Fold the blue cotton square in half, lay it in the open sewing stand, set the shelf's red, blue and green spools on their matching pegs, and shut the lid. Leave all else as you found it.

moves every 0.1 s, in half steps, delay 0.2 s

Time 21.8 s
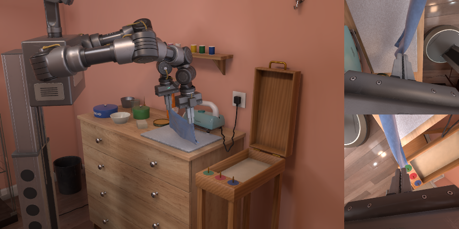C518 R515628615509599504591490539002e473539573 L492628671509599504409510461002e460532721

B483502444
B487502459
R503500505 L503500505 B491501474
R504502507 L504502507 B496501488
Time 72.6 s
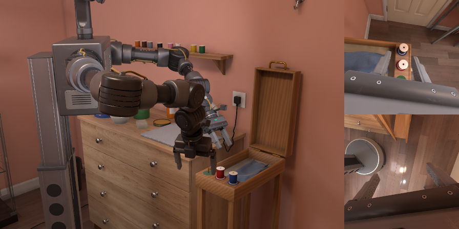C518 R517637519511596526592500462110e466556461 L551643595539574445420497440049e505563686

L479410609491482505500
L479410613492474502500
L477412614494468501500
L476414615496464500500e437434590
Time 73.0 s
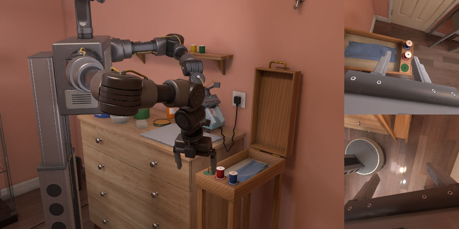C518 R517637519511596526592500462110e466556461 L547624617542571444426491433049e499549711

L474412616496458500500e434424576
L472412617497452499500
L469410616500448500500
L469412616502444499500
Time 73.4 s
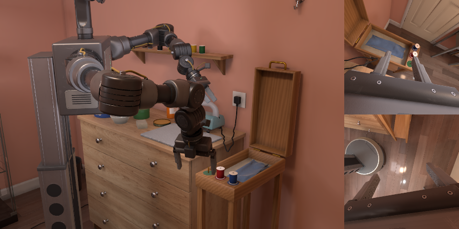C518 R517637519511596526593500462110e466556461 L542606640555569453445488417049e486537729

L470412618504440500500e444394505
L469412619504436500500e445386486
L469412619505434502500e445386473
L469414619506434503500e444396469
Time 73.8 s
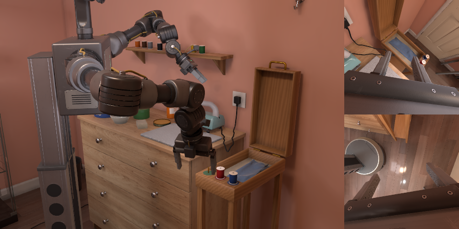C518 R517637519511596526592500462110e466556461 L535588664569568478480489403049e474519736

L469416619506432503500e439394458
L470420618507432505500e436400453
L474422621507432505500e438412452
L483428625508434507500e453440464
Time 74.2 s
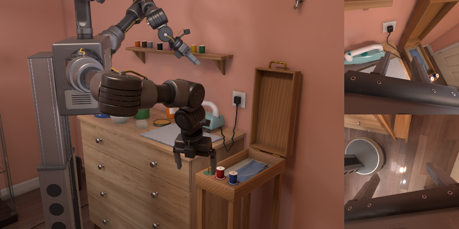C518 R517637519511596526592500462110e466556461 L529570688571569512525491403049e461498731

L496434632506436508500e468458470
L512450628504446507500e484472475
L528466615503460505500e502490487
L532484589504476503500
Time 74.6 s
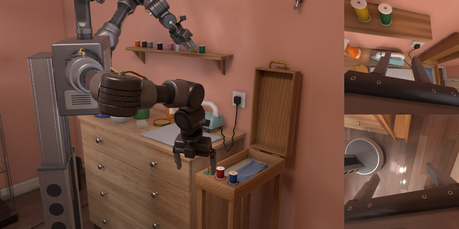C518 R517637519511596526592500462110e466556461 L525556712555571544565497424049e451485724

L530496561503488501500
L521500534
L509500513
hold
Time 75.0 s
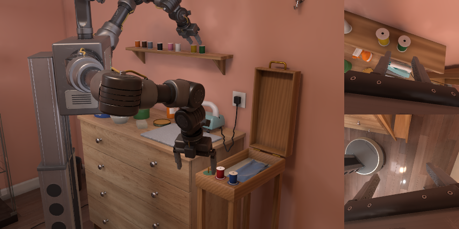C518 R517637519511596526592500462110e466556461 L531551731544571555578500438049e452485724

L500498500
L500500500500498500500
hold
hold
